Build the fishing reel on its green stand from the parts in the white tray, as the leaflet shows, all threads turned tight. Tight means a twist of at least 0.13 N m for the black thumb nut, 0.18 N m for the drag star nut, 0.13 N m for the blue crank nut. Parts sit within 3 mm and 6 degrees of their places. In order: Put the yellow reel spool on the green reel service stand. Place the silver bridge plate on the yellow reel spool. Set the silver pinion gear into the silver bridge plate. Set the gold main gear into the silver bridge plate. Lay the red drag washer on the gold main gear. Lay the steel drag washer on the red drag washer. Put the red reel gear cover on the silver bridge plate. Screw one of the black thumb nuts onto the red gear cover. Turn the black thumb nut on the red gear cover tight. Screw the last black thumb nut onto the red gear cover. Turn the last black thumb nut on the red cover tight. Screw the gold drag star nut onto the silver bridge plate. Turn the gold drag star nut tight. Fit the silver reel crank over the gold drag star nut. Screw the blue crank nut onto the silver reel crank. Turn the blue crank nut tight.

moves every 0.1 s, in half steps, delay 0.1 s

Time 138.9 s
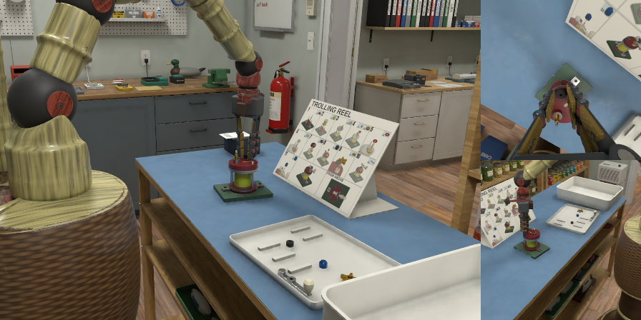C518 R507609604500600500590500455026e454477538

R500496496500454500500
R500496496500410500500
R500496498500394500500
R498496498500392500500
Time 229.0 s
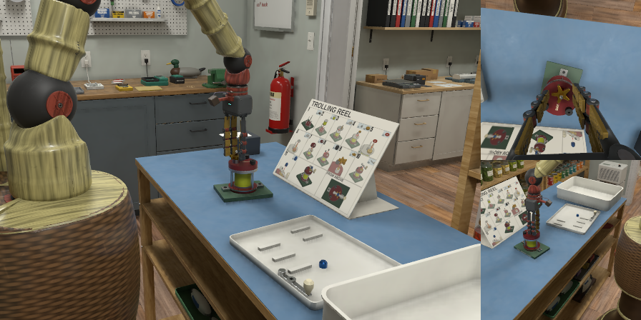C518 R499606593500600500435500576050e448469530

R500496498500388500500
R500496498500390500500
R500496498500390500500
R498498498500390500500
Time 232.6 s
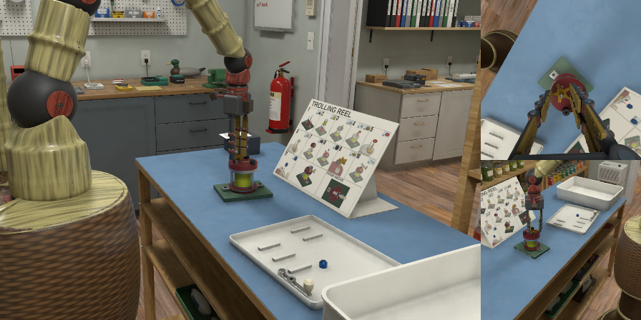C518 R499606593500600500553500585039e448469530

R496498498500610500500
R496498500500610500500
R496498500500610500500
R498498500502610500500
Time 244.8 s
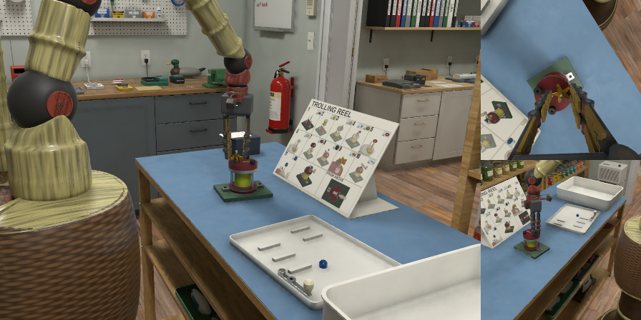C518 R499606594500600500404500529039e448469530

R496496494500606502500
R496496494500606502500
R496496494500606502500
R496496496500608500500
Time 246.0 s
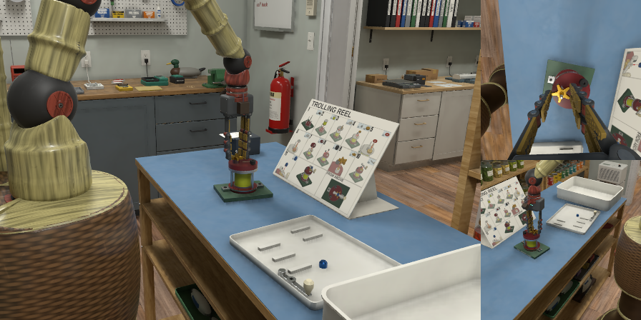C518 R498606593500600499590500544039e448469530

R498496500502558500500
R498496500500536500500
R498496500500522500500
R498496500502514500500
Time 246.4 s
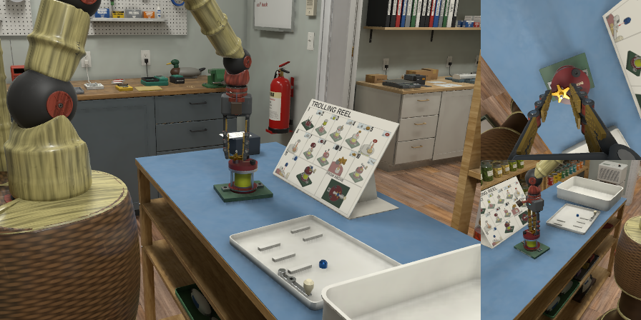C518 R498606593500600499600500499039e448469530

R498496500502508500500
hold
R498496500500504500500
hold
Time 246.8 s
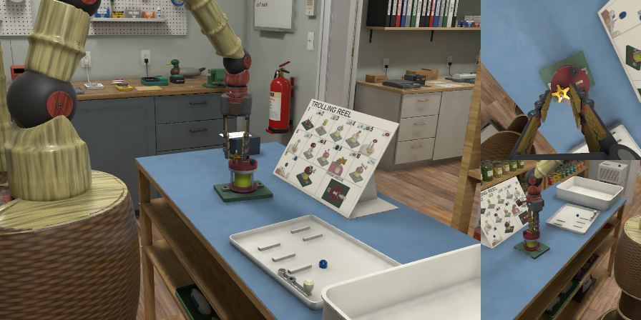C518 R498606593500600500600500493039e448469530

hold
R498496500502502500511
hold
hold
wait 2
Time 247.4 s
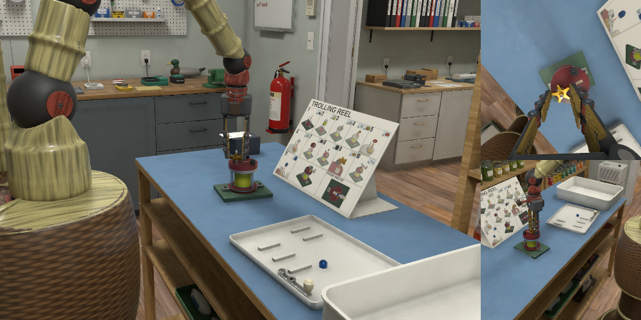C518 R498606594500600500600500491040e448469530

hold
hold
hold
hold
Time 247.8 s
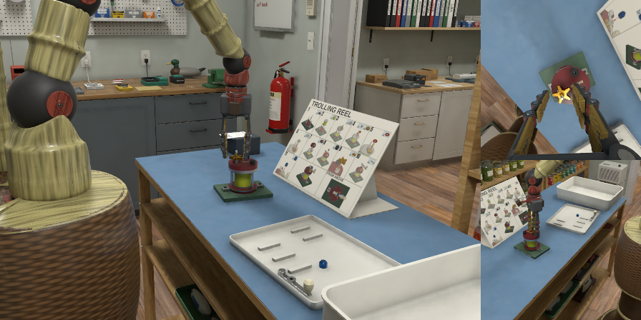C518 R498606594500600500600500491050e448469530

hold
R500484496
R500472496
R498456496
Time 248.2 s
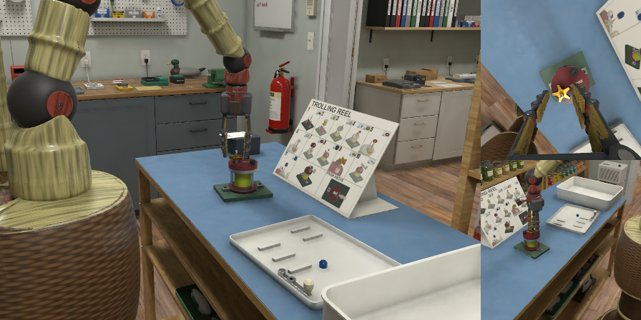C518 R498605594500600500600500491051e447468530

R498450490
R509452464500506500500
R519460428500514500483
R528472398500520500500
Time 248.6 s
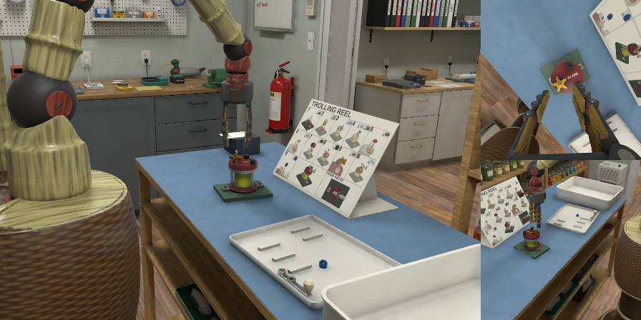C518 R499596589500600500599500488051e445463525

R532484385498522500500
R534496379498522500500
R534502381498520500500
R534504381498520500500
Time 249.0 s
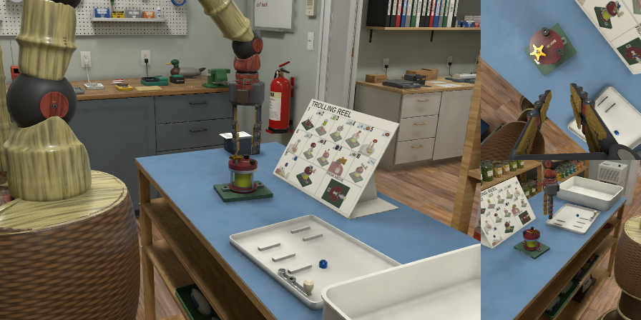C518 R506593564500600501596500472037e445457512

R534506379498522500500
R534508377498522500500
R534510379498522500500
R534512379498522500500
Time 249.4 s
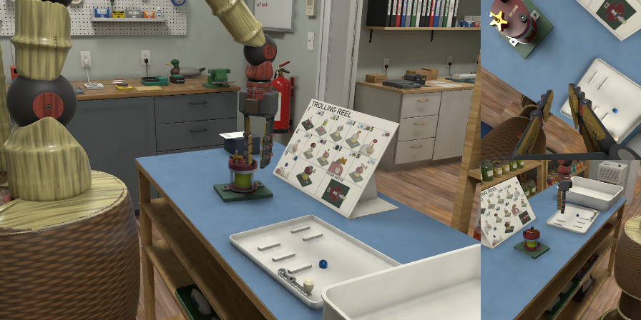C518 R513595539500600501590501457034e446455500

R532514379496522500500
R534516379496522498500
R534518381498520498500
R532520381498520498500
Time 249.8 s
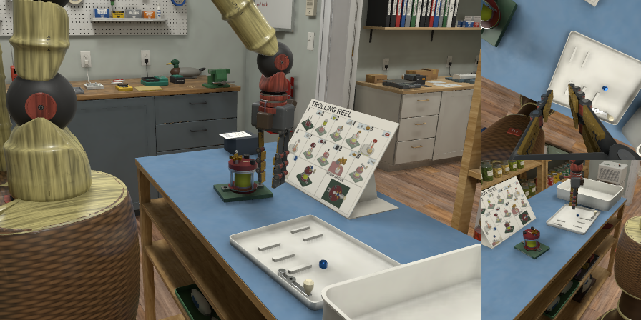C518 R520599513499600501582501443034e450455491

R532522381496522498500
R532524383496522500500
R532528383498522500500
R532532383498522500500
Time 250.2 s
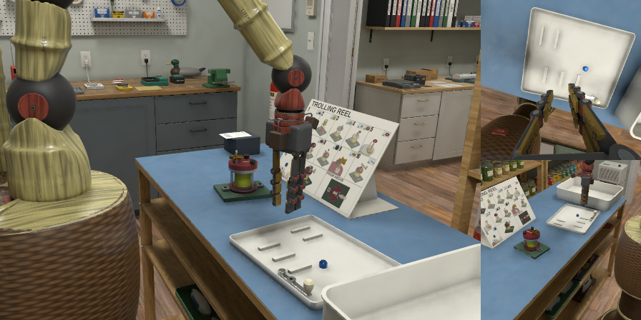C518 R527604488499600501572501430034e456457481

R532536385496520498500
R530544390496520498500
R528552398496522498500
R519552424498518498500
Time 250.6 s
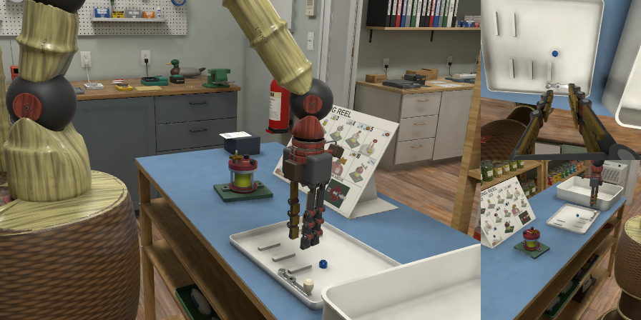C518 R534613464499600501560501420034e465463470

R513546452498512498500
R504530478
R500516494498504498500
R498504500498502498500
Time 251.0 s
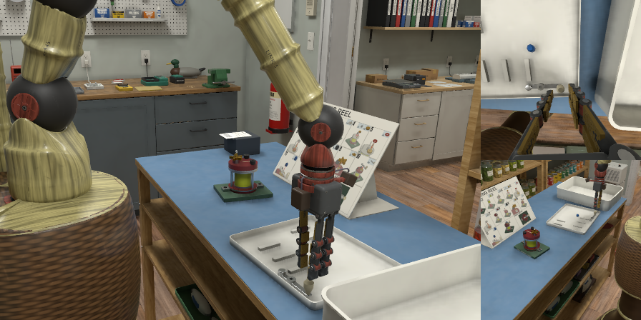C518 R537622454499600500553501415034e472470464

hold
hold
hold
hold
R498498504
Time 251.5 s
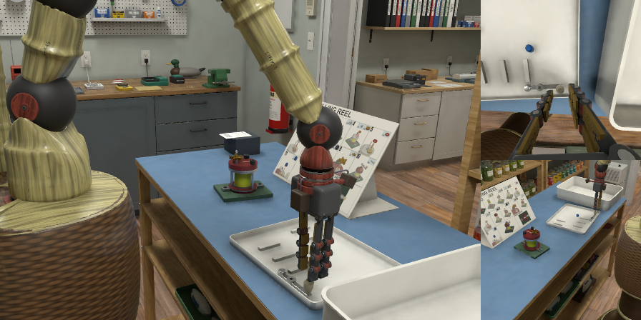C518 R537623454500600500553500415034e472470464

R496496504
hold
hold
hold
R498514500
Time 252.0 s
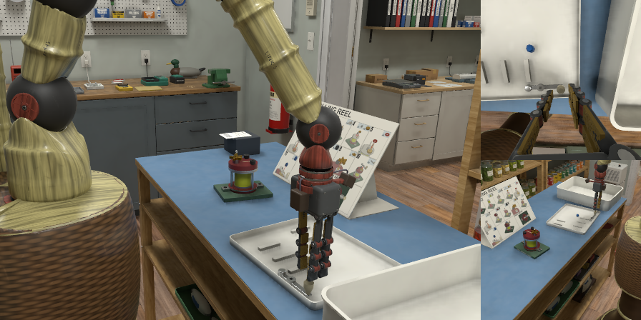C518 R536622455500600500553500415034e472470464

R498530500
R496532500
R496522500
R496512500
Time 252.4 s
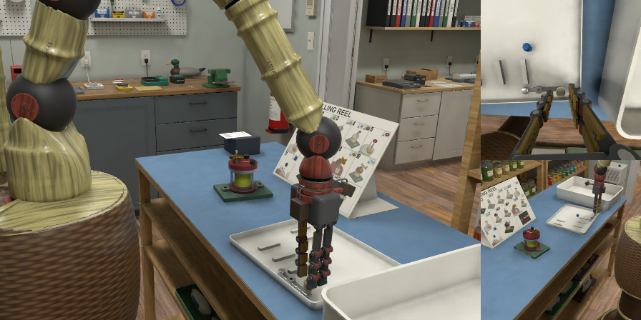C518 R537628455500600500553500415033e475474464

R496506502
hold
hold
R498496500500500500481
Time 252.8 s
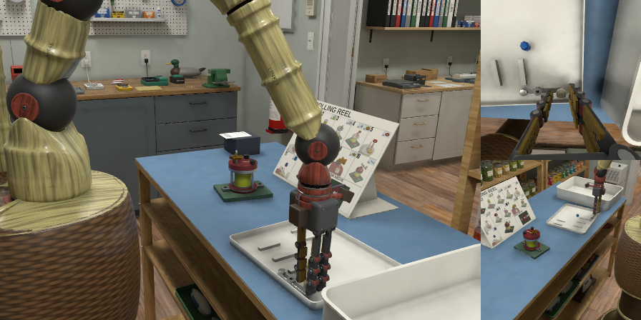C518 R536630455500600500553500415034e476475464

hold
hold
hold
hold
hold
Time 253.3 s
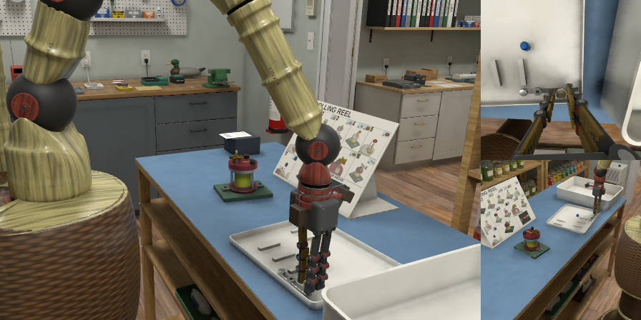C518 R536630455500600500553500415021e476475464

hold
hold
R498496500500500500494
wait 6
R498472500
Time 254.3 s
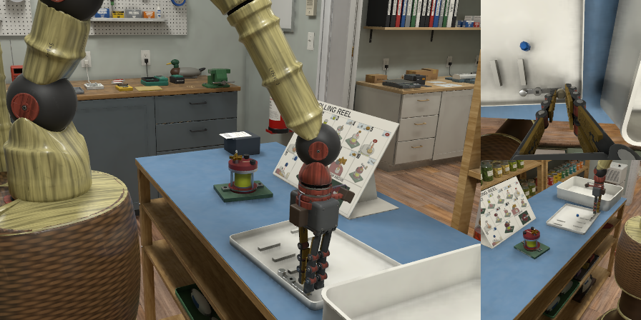C518 R536630455500600500553500415019e476475464

R496446502500494500500
R492422512500468500500
R486414528500438500500
R479412552500418500500
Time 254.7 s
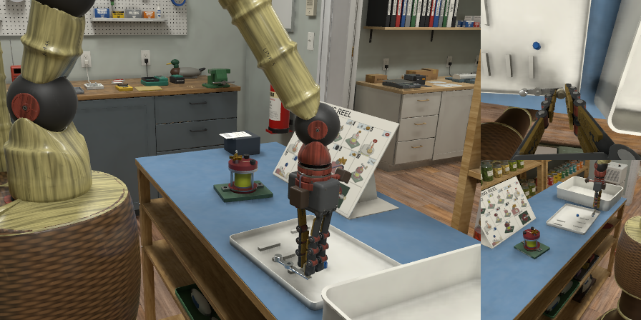C518 R536619456501600500566499425019e471469465

R469418573500408502500
R462430589500404502500
R460440597500404502500
R458450601502404502500
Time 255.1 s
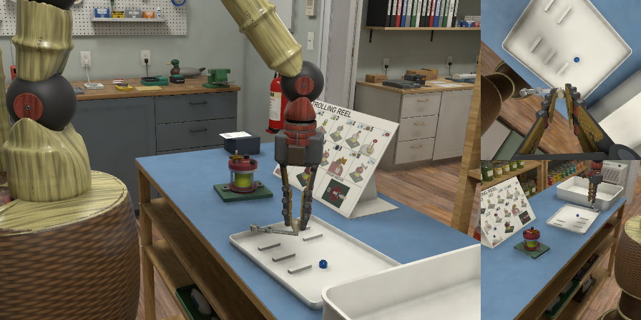C518 R529603473501600499599499483019e458458473

R458456603502404502500
R456464605502402502500
R456468607502402502500
R456472609502404502500
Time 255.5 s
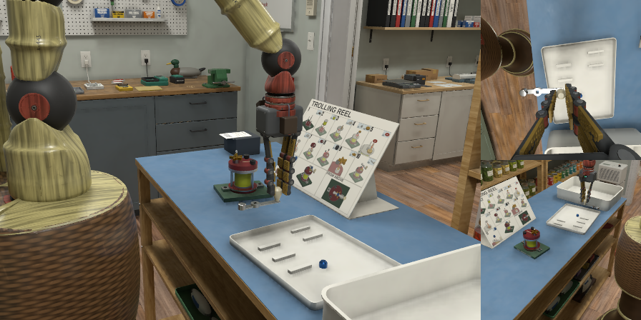C518 R521594495501600499585500553019e447452481

R454474609502404502500
R454478609502404502500
R456480609502404502500
R456484609502404502500
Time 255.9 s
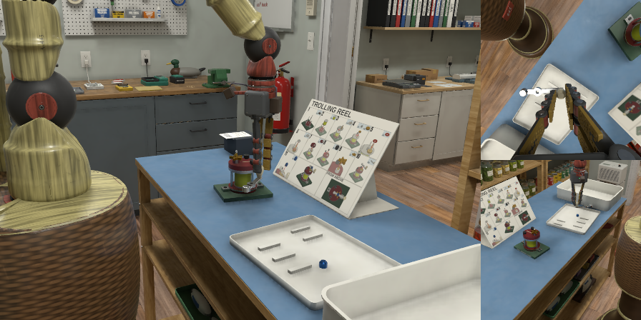C518 R512589519500600499529501596019e440449488

R456486611502404502500
R456488611502404502500
R454490609502402500500
R456492609502402500500
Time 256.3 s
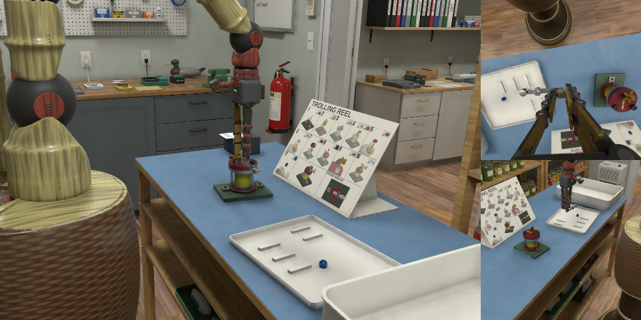C518 R503587543500600499459501591019e437449496

R456496609502404502500
R456498609502404502500
R456502609502404502500
R456508609502404500500
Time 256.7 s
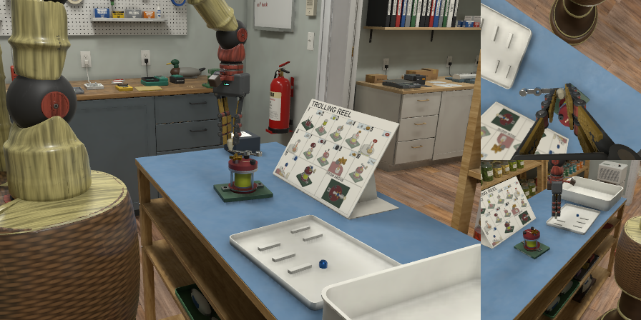C518 R494587567500600499409501541019e436452507

R458514603502406500500
R467518581502424500500
R477518556502444502500
R488516528504466502500
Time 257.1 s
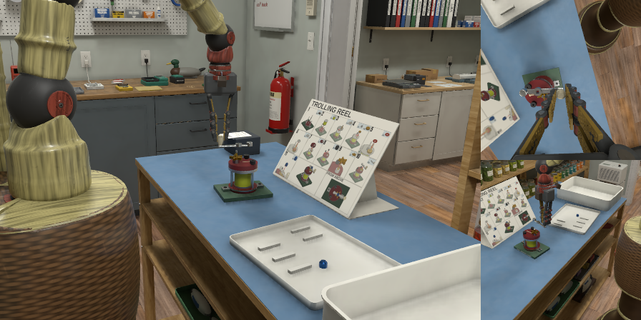C518 R486590587500600498402500481019e436456519

R496510510502482500500
R498504500
hold
hold
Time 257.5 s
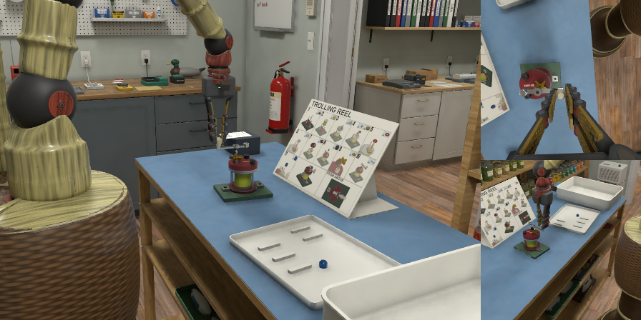C518 R485593590500600499405500469019e437458522

hold
R500496498
hold
R500496494
R502496494
hold
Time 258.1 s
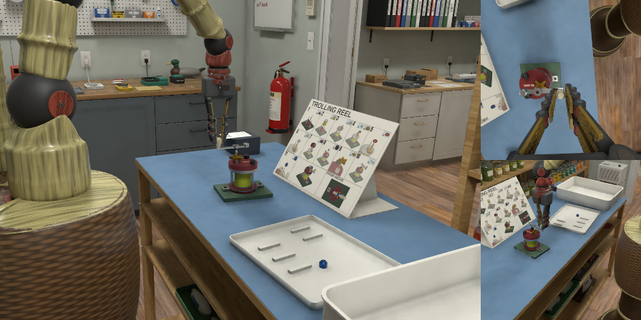C518 R485593590500600499405500469019e437458522

R500494496
hold
hold
R498502498
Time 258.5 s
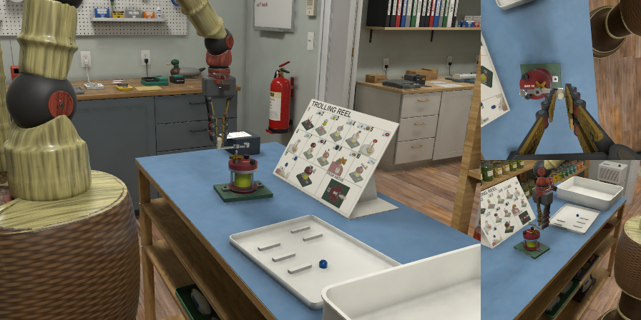C518 R485593589500600499405500469019e437458522

R500506498
R500508498
R500506498
R498504498
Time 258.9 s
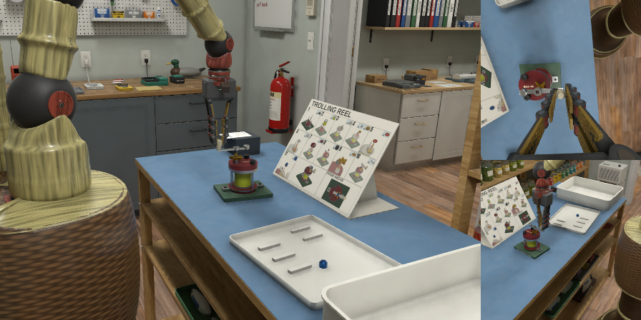C518 R485595589500600499405500469019e437459523

R498502498
hold
hold
R500496496
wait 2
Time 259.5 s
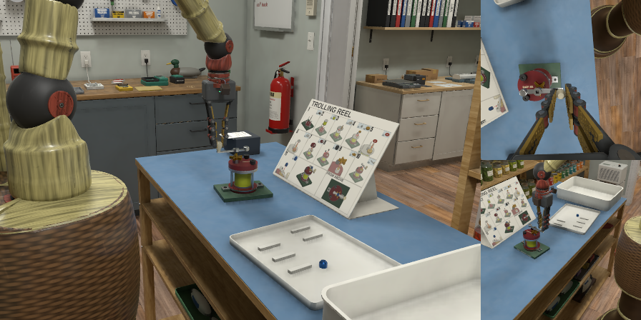C518 R485596589500600499405500469019e438459523

R500500498
R500502498
R500504496
R498504496
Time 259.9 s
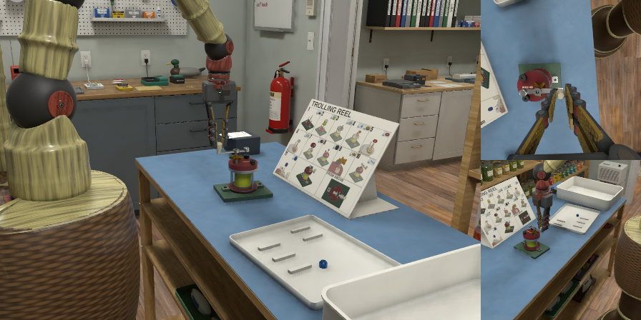C518 R485596590500600499405500469019e438460523

R498502496
R498500498
hold
R500498498
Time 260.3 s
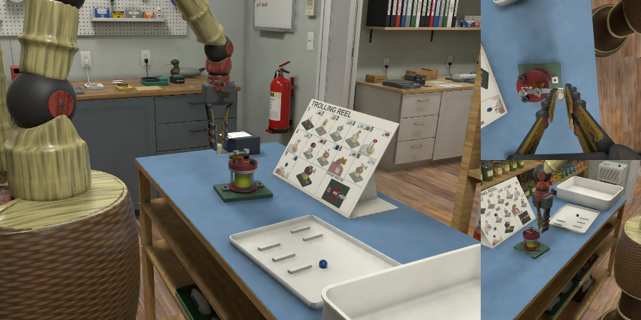C518 R485598589500600499405500469019e438460524

hold
hold
R500500496502502500500
R498502496
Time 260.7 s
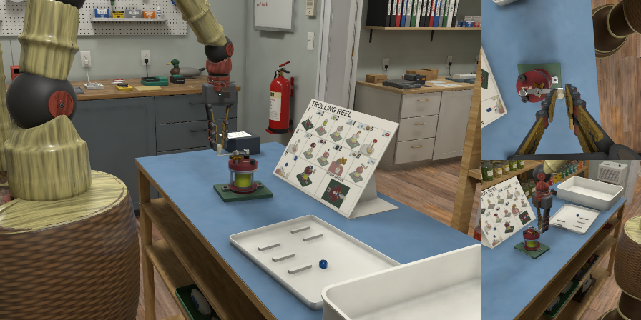C518 R485598590500600499405500469019e438460524

R498502496
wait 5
R498498496
hold
hold
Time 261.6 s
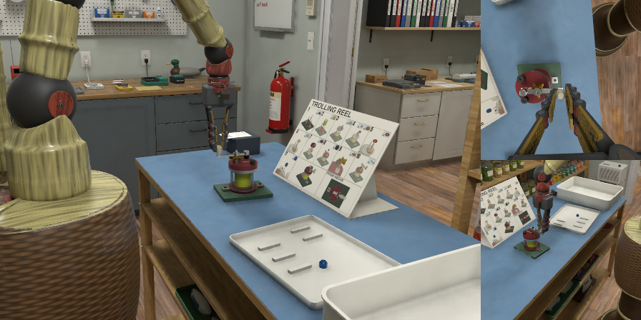C518 R485599589500600500405500469019e438461524

hold
R498496496500500500514
hold
hold
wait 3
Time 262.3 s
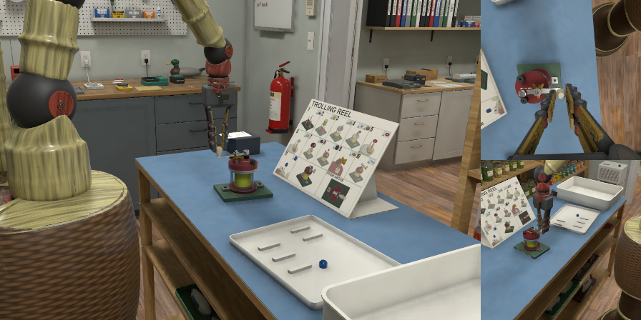C518 R485599589500600500405500469024e438461524

hold
hold
hold
hold
R500478498
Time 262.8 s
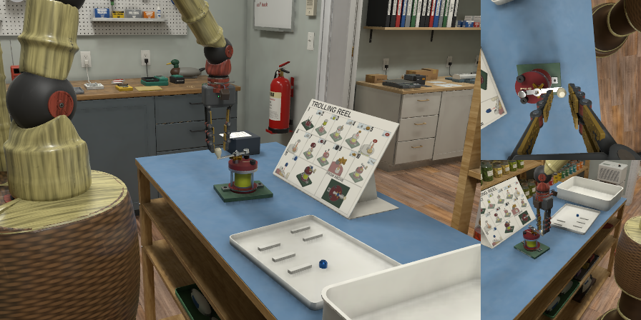C518 R485599589500600500405500469033e438461524

R502460492500502500500
R517454468500512500500
R535462437500524500495
R551478413500532500500
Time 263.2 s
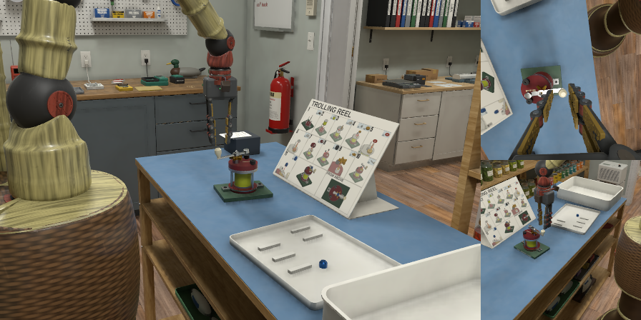C518 R487592585500600500403500475033e437458520

R560492399500536500500
R562504395500538500500
R564506397498538500500
R562512395498538500500
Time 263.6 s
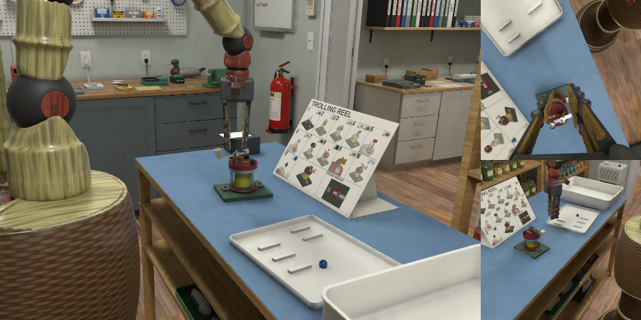C518 R500591564500600501400499502030e440454510

R562514395498536498500
R560518395498536498500
R560520395498538498500
R562522395498538498500
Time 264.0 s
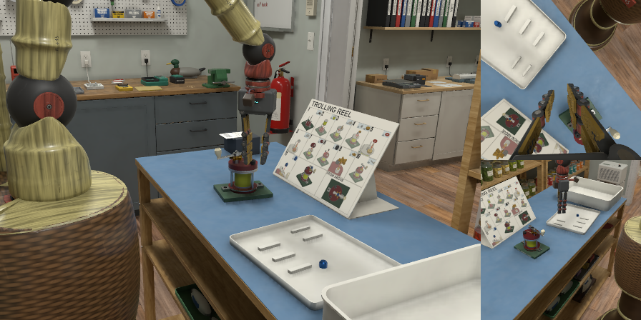C518 R513595542499600501404499530028e446455502

R562524397498538500500
R562526397498536500500
R560530397498536498500
R560534399498538498500
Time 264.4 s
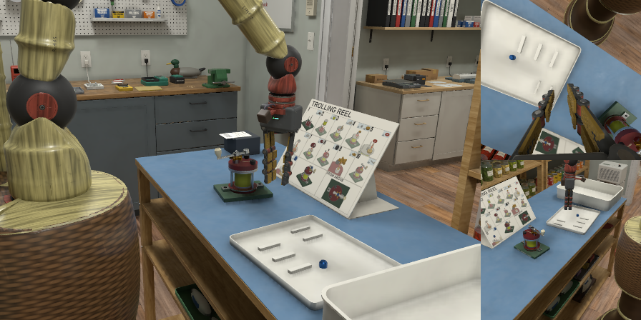C518 R526601520499600501416499555028e455458494

R558538401496538498500
R558542403496538498500
R556546405498536498500
R554556409498536498500
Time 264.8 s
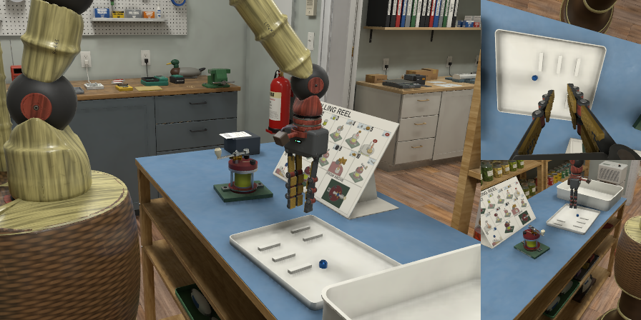C518 R539610499499600500435499576028e466464487

R547562417498536498500
R533560441498530498500
R519550464498522498500
R508532486498512498500
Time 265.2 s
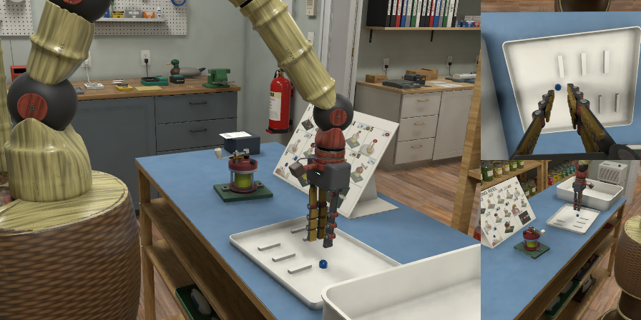C518 R548623484499600500455499589028e478474479

R500516496498506498500
R498504500
hold
hold
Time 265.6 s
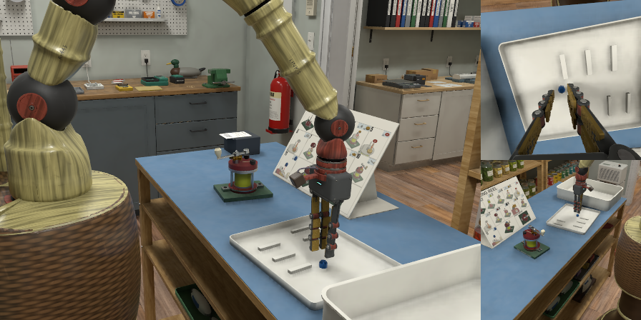C518 R549626482499600500459500591028e481477479

hold
R498498502
R496498504
R496496504
hold
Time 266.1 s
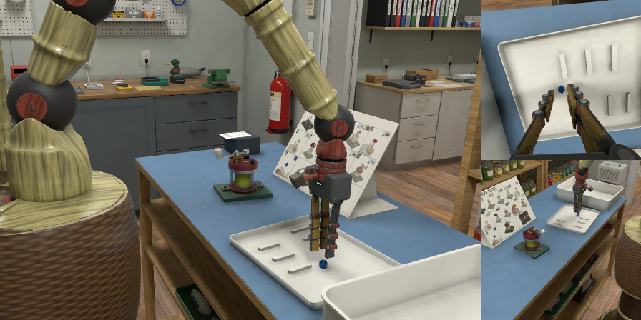C518 R549627483500600499459500591028e481477479

hold
hold
R498514500
R500528500
R498530500
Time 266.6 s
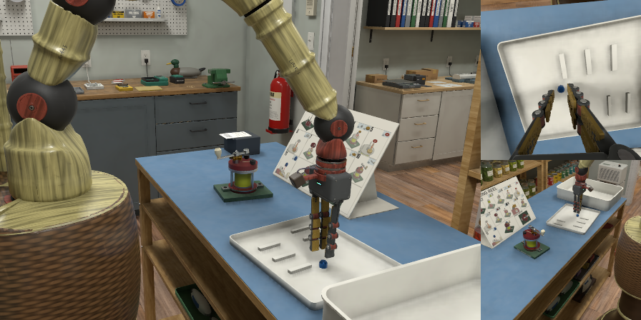C518 R549628483500600499459500591028e481478479

R498522500
R498512500
R498504500
R498500500
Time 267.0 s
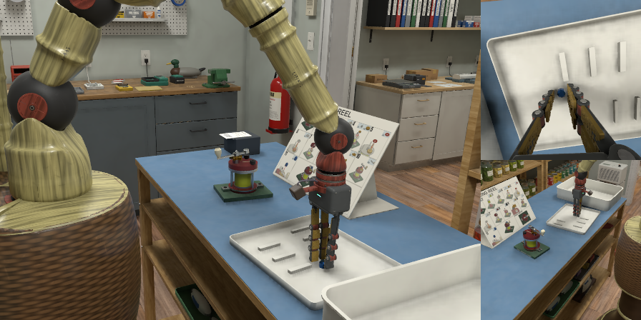C518 R549634483499600499459500591028e484482479

hold
hold
R498496502502500500481
hold
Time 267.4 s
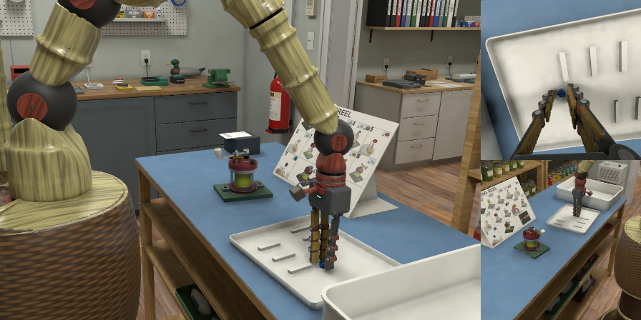C518 R549634483500600500459500591028e484482479

hold
hold
hold
hold
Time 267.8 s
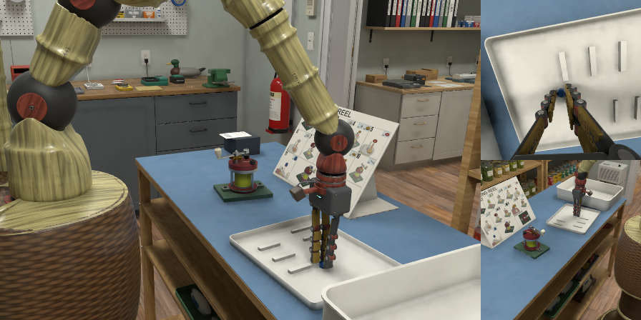C518 R549634483499600500459499591018e484482479

hold
hold
hold
hold
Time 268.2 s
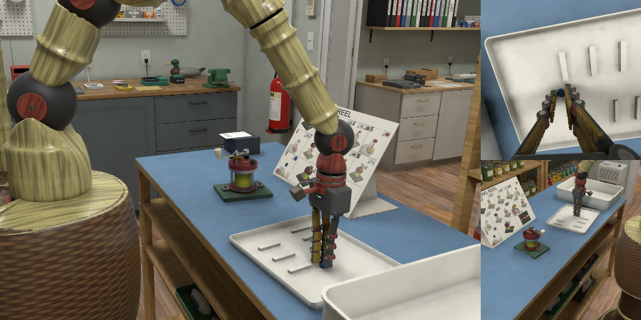C518 R549634483499600500459499591017e484482479

R496472500
R496446502500496500500
R494420510500472500500
R484410524498446500500
